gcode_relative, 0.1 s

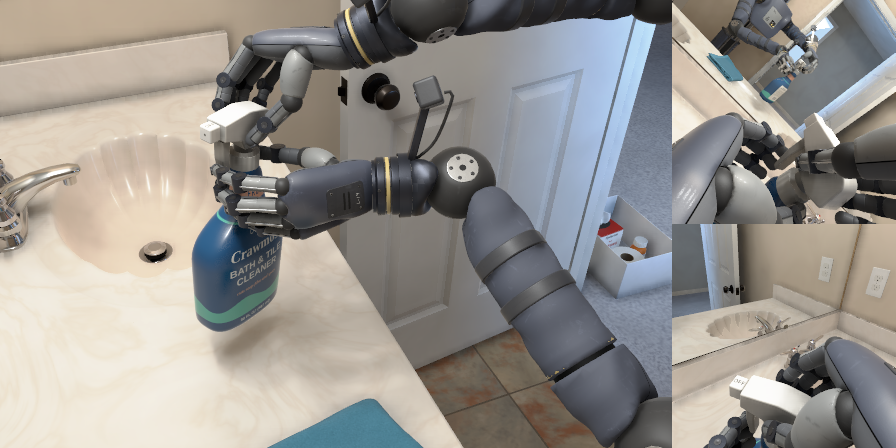R 761 153 308, 32 52 -79, 95 -21 24, 21, tips 16 28 124, 24 64 125, 4 63 125, -12 61 122, -27 58 109. L 755 158 267, 97 -24 -6, -24 -97 1, 42, tips 14 -23 124, 21 -82 125, 3 -79 125, -12 -76 122, -27 -78 109. Camera 415 702 663, 32 -73 -60, -92 -40 0

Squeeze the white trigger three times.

T1 G91 G1 X0.0 Y0.0 Z0.0 A0.0 B0.0 C0.0 S5.6
T2 G91 G1 X0.0 Y0.0 Z0.0 A0.0 B0.0 C0.0 S38.8
T2 M100 (thumb) -1.0 8.1 1.0
T2 M100 (index) 0.0 -6.1 0.0
T2 M100 (middle) 0.0 -2.1 0.1
T2 M100 (ring) 0.0 -1.9 0.0
T2 M100 (little) 0.0 -1.9 0.0
